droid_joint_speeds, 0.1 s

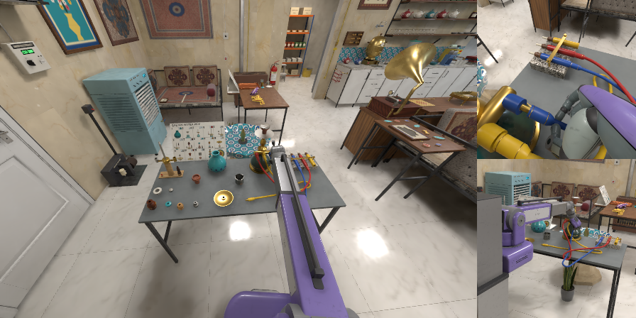R joints 0 87 198 -12 -60 96, 844 -13 129, 40 44 -80, 20 -90 -40, 0, tips 18 37 104, 19 58 104, 7 32 70, -8 28 64, -17 31 56. Torso joints 629. Base. Camera 41 175 858, 76 4 -65, 5 -100 0

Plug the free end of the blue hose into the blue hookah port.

[-0.05, 0.12, 0.072, -0.07, -0.53, 0.10, 1.00, 0.000, 0.000, 0.000, 0.000, 0.000, 0.000, 0.000, 0.000, 0.000, 0.000, 0.000, 0.000, 0.000, 0.000, 0.000, 0.000, 0.000, 0.000, 0.00]
